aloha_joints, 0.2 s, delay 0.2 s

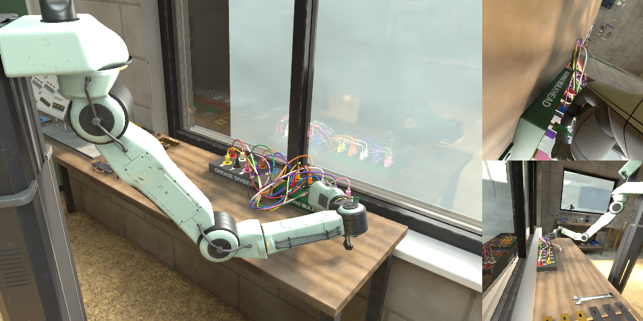R joints 6 29 71 79 -92 -162, 708 188 64, 66 71 -23, -73 68 -1, 0, tips 23 41 129, 24 67 131, 8 54 76, -14 52 67. Torso joints 536. Base. Camera 182 -883 742, 19 88 -44, 98 -21 0
[0.097, 0.504, 1.247, 1.386, -1.610, -2.833, 0.00, 0.023, 0.041, 0.129, 0.024, 0.067, 0.131, 0.008, 0.054, 0.076, -0.014, 0.052, 0.067, 0.536, 0.000, 0.000, 0.000]

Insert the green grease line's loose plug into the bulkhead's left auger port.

[0.096, 0.506, 1.225, 1.382, -1.608, -2.845, 0.00, 0.026, 0.061, 0.118, 0.029, 0.048, 0.117, 0.008, 0.054, 0.077, -0.014, 0.052, 0.067, 0.536, 0.000, 0.000, 0.000]
